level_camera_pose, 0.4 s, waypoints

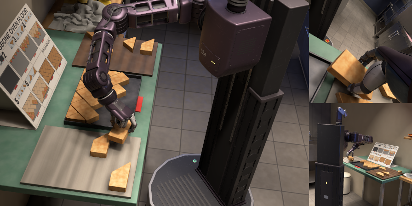R -28 996 1020, -2 100 -2, 94 1 -33, 49, tips 13 8 105, 20 70 105, 6 70 105, -8 33 49, -18 33 44. Base. Camera 1876, 5 65 76, 100 -8 0
R493749505498600498594501467049t500500500i500500500m500500500r500500500l500500500 B500500500

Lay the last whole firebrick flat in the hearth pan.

R484749530494600495569501428034t500522497i499490499m500488497r500501500l500501499
